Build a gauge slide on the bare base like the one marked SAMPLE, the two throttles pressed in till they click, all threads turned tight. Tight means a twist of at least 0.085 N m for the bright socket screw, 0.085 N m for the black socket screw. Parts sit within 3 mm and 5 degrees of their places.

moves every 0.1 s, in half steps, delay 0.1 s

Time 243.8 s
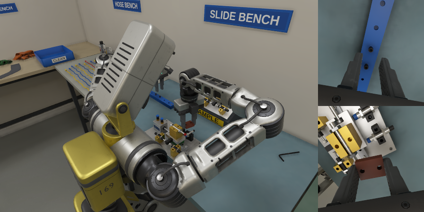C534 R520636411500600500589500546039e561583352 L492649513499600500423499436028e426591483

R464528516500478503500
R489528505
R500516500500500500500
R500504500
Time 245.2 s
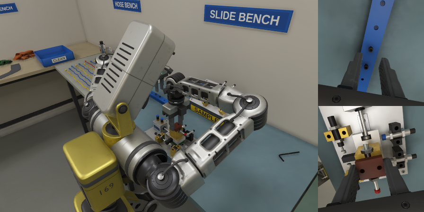C534 R510642415499600500577501564039e558586361 L492649513499600500423499436028e426591483

hold
hold
R500502500
hold
R500502500500500500511
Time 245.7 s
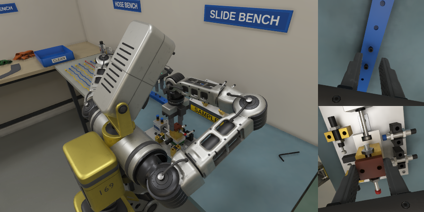C534 R510642415500600500577501563039e558586362 L492649513499600500423499436028e426591483

hold
hold
hold
R500496500 L500502500
R501476498 L500516500
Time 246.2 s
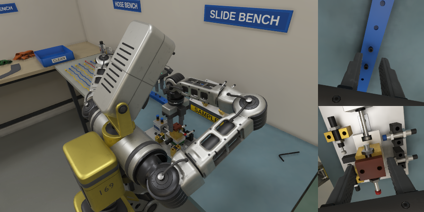C534 R510642415500600500577501563050e558586362 L492649513499600500423499436028e426591483

R505454496 L500532500500502500500
R522456479501508498500 L500536500
R543474460500520500500 L500532500500502500500
R570500437500530500500 L500518500
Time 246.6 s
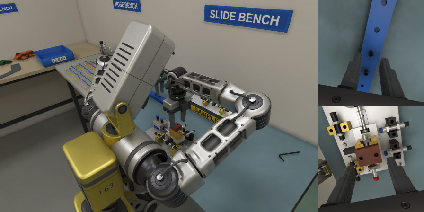C534 R513635413500600500580500560050e559583359 L492655513499600500422499437028e427593484

R585522423500536500500
R590536415500538500500e542524383
R590542415500538500500e532530380
R591542417498538499500e522536380
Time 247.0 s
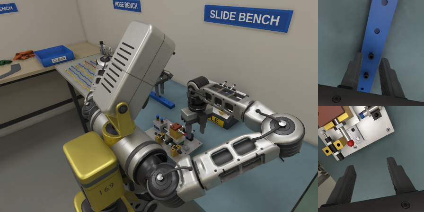C534 R531640396500600501593500538050e568586337 L492656513499600500422499437028e427594484

R587542420498536499500e511542385
R572534433498530499500e502534408
R551524453500522500500
R526512477
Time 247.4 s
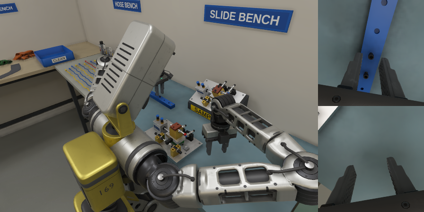C534 R547648381500600501599500514050e570594314 L492656513499600500422499437028e426594484

R509506491
R501500498498500499500
hold
L500502500500500500489
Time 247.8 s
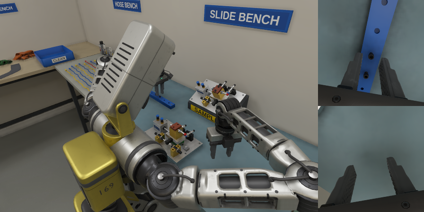C534 R549649379500600500599500511050e570596309 L492656513499600500422499437028e426594484

R499500502 L501516498
L501530498
L498524499
hold
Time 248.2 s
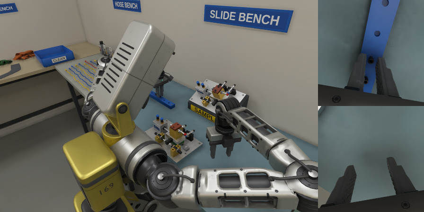C534 R549649379500600500599500511050e570596309 L492660513499600500422499437017e427595485

L500500500
hold
L500500500500500500483
hold
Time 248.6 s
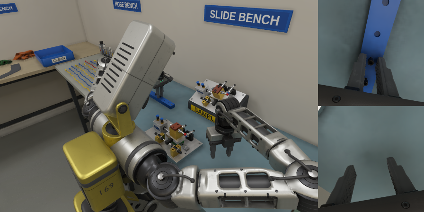C534 R549649379500600500599500511050e570596309 L492661513499600500422499437016e427595485

hold
hold
L500496500
L500474500
L502452494
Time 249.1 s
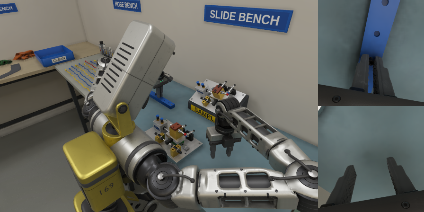C534 R549649379500600500599500511050e570596309 L492660513499600500422499437009e427595485

L506440467500504500500
L512440435500508500500
L516446406500510500500
L517454387500510500500
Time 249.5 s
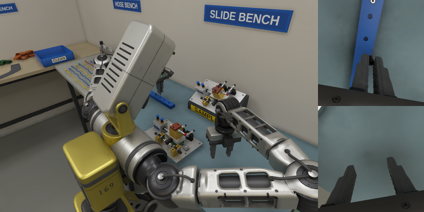C534 R549649379500600500599500511050e570596309 L493647504500600501420500440009e425591483

L518462378500510500500
L521468375497512500500
L521470375497512500500
L521472375499512502500e533462484
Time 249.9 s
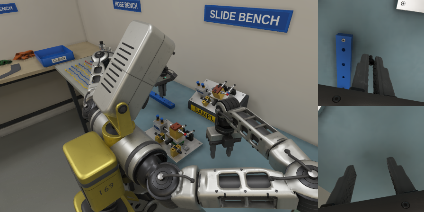C534 R549649379500600500599500511050e570596309 L497640478499600501415500447009e425586482

L521472375500512500500e541456480
L522472373498512499500e548456478
L521472375497512500500
L521474375497512500500
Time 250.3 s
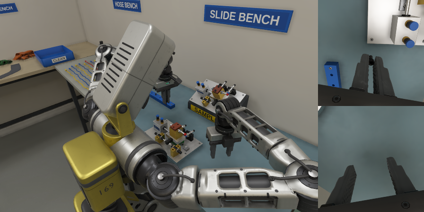C534 R549649379500600500599500511050e570596309 L501633451499600501411500454009e433577478

L522476373498514499500
L522480373498512499500
L520494382497512500500
L519508398497510500500
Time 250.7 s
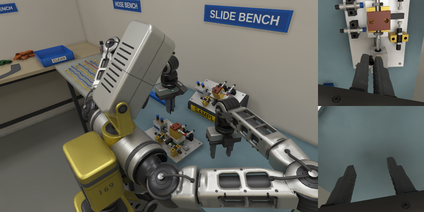C534 R549649379500600500599500511050e570596310 L505629425500600501407500462009e447568470

L512524435
L507532470498502499500
L503524492
hold
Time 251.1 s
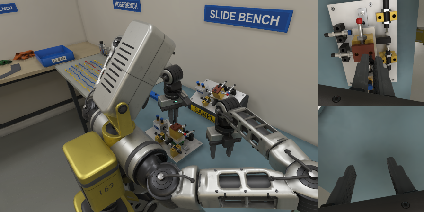C534 R549649379500600500599500511050e570596309 L507634413500600500406500466009e457566463

hold
L500500500
hold
L500504500
L500508500
L500512500e501498496
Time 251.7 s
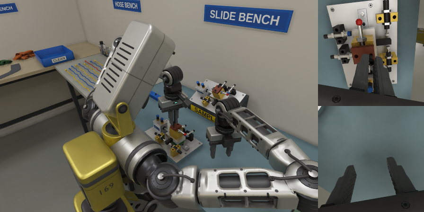C534 R549649379500600500599500511050e570596309 L507634413500600500406500466009e457566463

L500512500
L500508500
hold
hold
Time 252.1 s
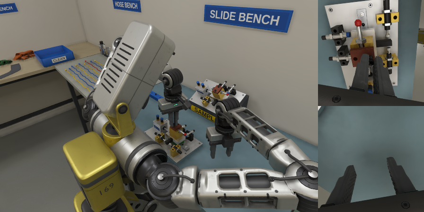C534 R549649379500600500599500511050e570596309 L507637413500600500406500466009e458566463

hold
L500508500
L500514500
L500512500
hold
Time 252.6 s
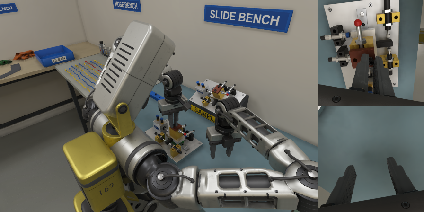C534 R549649379500600500599500511050e570596309 L507638413500600500406500466009e458567463

hold
L502502501500550500500
L500502500500600500500
L500502500500622500500
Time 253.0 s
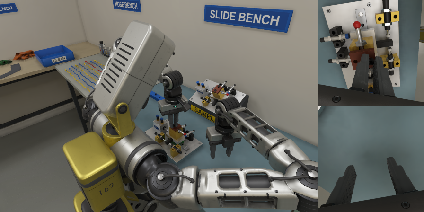C534 R549649379500600500599500511050e570596309 L507639413500600500402500478009e459568464

L500502500500624500500
L502502501500624500500
L500502500500624500500
L500502500500624500500e510530514
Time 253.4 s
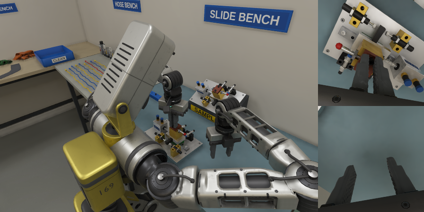C534 R549649379500600500599500511050e570596309 L507639413500600501421500562009e462576469

L502502501500624500500
L502502501500622500500
L502502501500622500500
L500502500500624500500
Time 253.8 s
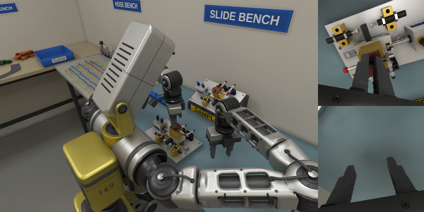C534 R549649379500600500599500511050e570596309 L507639413500600500499500600009e464583471

L500502500500624500500
L500502500500622500500e507526507
L502502501500622500500
L502502501500622500500
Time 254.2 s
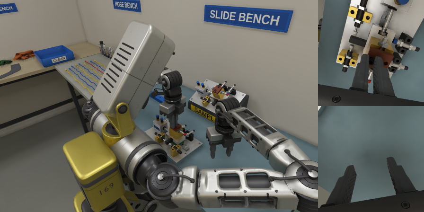C534 R549649379500600500599500511050e570596309 L507639413500600500577500564009e467590473

L502500501500622500500
L500500500500622500500
L500502500500622500500
L500500500500624500500e503504500
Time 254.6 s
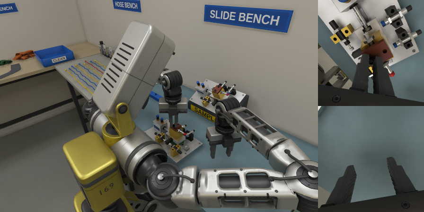C534 R549649379500600500599500511050e570596309 L507639413500600499598500480009e469596474

L500500500500624500500e498492499
L500500500500622500500e498494499
L500500500500622500500e501498498
L500500500500622500500
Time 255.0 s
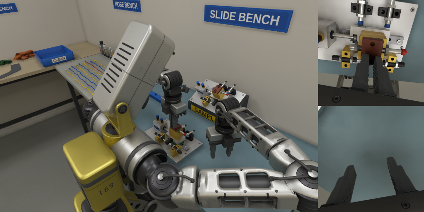C534 R549649379500600500599500511050e570596309 L507639413500600499546499411009e469597474

L500500500500622500500e501496498
L500500500502622501500e501494498
L500500500500614500500
L500500500500572500500
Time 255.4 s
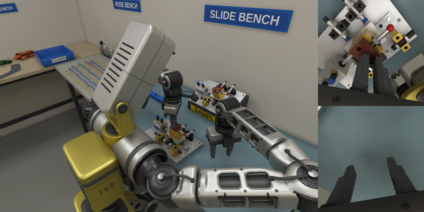C534 R549649379500600500599500511050e570596309 L507639413499600500460500408009e470597473

L500500500500528500500
hold
hold
L500500500500500500519
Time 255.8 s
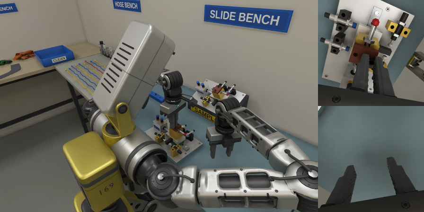C534 R549649379500600500599500511050e570596309 L507639413499600500432500426009e471599473

hold
hold
hold
L500496500
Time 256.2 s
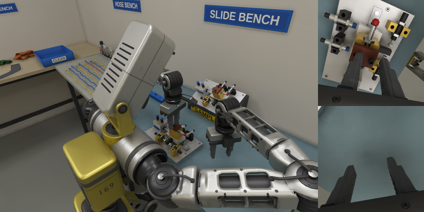C534 R549649379500600500599500511050e570596309 L507639413499600500432500426028e471599473

L500478500
L499460504500494500500
L494458525500470500500
L490468549500444500500e453476521
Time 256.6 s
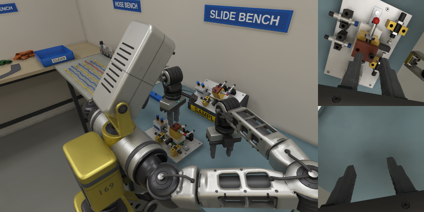C534 R549649379500600500599500511050e570596309 L507633414499600500435500424028e470597473

L487482570500422500500e435482530
L485496580500408500500e416476531
L481508585500402500500e413482529
L481512585500402500500e421496525
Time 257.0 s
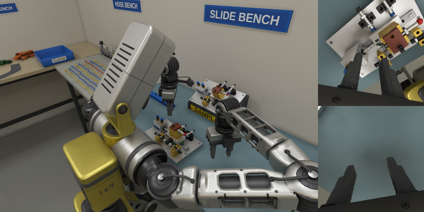C534 R549649379500600500599500511050e570596309 L504630429499600499489499401028e457592478

L481516585500402500500e429508520
L483516586502402501500e434510517
L483516586502402501500e439512513
L483516586500402500500e441514510
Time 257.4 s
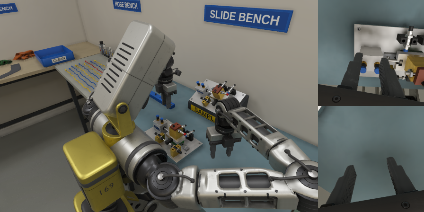C534 R549649379500600500599500511050e570596309 L501634447499600499558500418028e441593483

L481516585500402500500e444512507
L481516585500402500500
L482516583502402501500
L484516584502402501500
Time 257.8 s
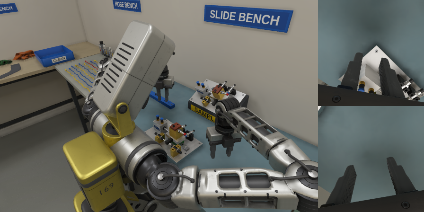C534 R549649379500600500599500511050e570596309 L497637466500600499597499477028e429596485

L483516586502402501500
L481516585501400498500
L481516585501400498500e474506499
L483516586500402500500e480502498
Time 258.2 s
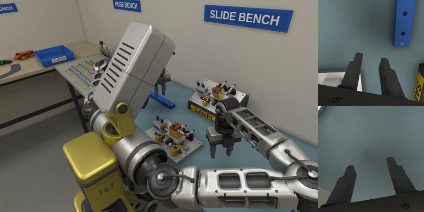C534 R549649379500600500599500511050e570596309 L493641484501600499588500548028e423599485

L484516584500402500500
L482518583502402501500
L481520585502402501500
L483522586502402501500
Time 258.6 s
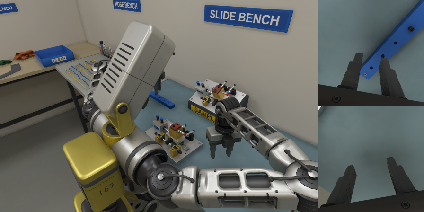C534 R549649379500600500599500511050e570596309 L489644502500600500534500594028e420600485

L482532583500404500500
L484540577501412498500
L489546553503438500500
L495542528502466501500
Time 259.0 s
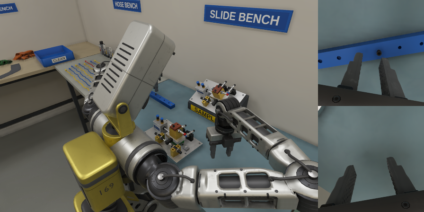C534 R549649379500600500599500511050e570596309 L486651519501600500468500595028e421603486

L497526510
hold
L500500500501500498500
hold
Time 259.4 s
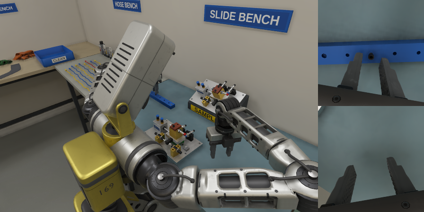C534 R549649379500600500599500511050e570596309 L485656521500600500460500592028e422605486

hold
L500516500500500500489e500498500
L500530500
L502524501
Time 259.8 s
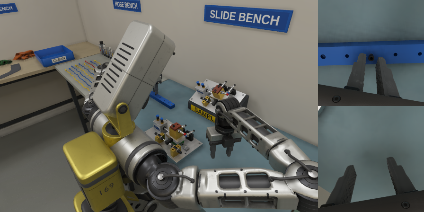C534 R549649379500600500599500511050e570596309 L485658521500600501459500591017e422605486

L500510500
L500500500500502500500
L500500500
hold
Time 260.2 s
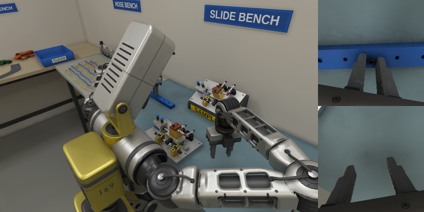C534 R549649379500600500599500511050e570596309 L485660521500600501460500592017e422605486

hold
L500500500500500500483
hold
hold
hold
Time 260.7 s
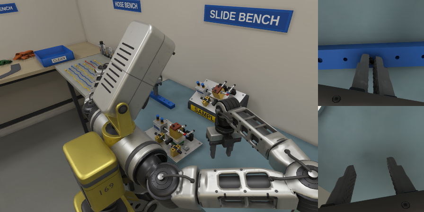C534 R549649379500600500599500511050e570596309 L485660521500600500460500592009e422605486

L500488500
L500464500
L504446483500494500500
L512442459500482500500
L517446431500470500500
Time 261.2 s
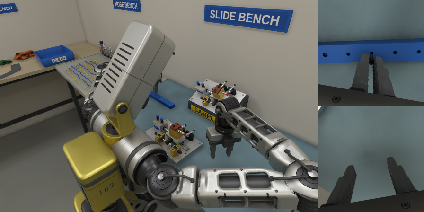C534 R549649379500600500599500511050e570596309 L486654520501600500459500591009e422604486

L525452407500458500500
L529460390499452502500
L531466384499450502500e510476497
L531470384498448499500e515472496
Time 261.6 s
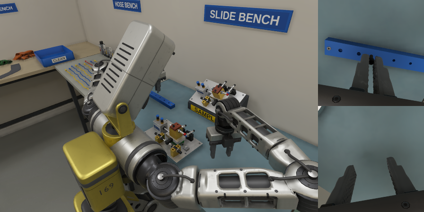C534 R549649379500600500599500511050e570596309 L490644502500600501435499576009e421600485

L531474384498448499500
L532476383497448500500
L533474381497448500500
L532474383498448499500
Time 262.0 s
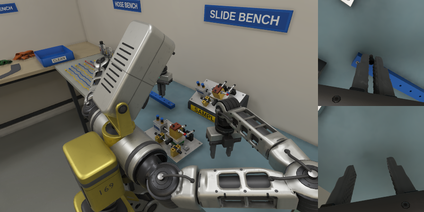C534 R549649379500600500599500511050e570596309 L497638477500600501412499547009e426594484

L532474383500448500500e556454483
L532476383499448502500e563448477
L532476383497448500500
L532478383498448499500
